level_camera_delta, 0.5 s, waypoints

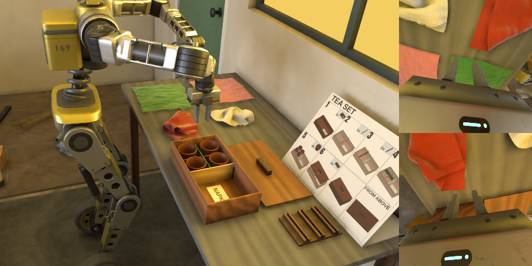R 56 702 1212, 0 100 -1, 93 0 36, 32. L 13 703 1443, 0 100 0, -93 0 -37, 32. Base. Camera 803, 4 53 84, 100 -7 0

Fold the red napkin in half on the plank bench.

R487568490500519500500 L492566468500496499500 B500500500
